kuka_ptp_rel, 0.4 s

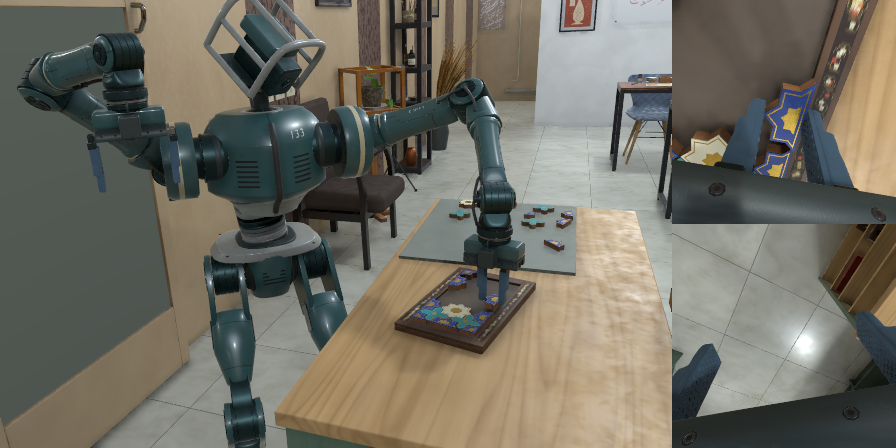R joints -25 134 46 93 -49 98 -147, 412 -290 1154, 0 0 -100, 0 100 0, 110. L joints -59 134 30 89 -64 57 150, 495 358 843, 1 0 -100, 80 60 1, 31. Torso joints 329. Base. Camera 1427 -256 1384, -90 28 -32, 31 95 -5

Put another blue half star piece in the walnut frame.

L: PTP_REL {A1 -1.29, A2 0.39, A3 0.00, A4 -0.85, A5 0.12, A6 -0.87, A7 -0.36}
L: GRIP(1.5)
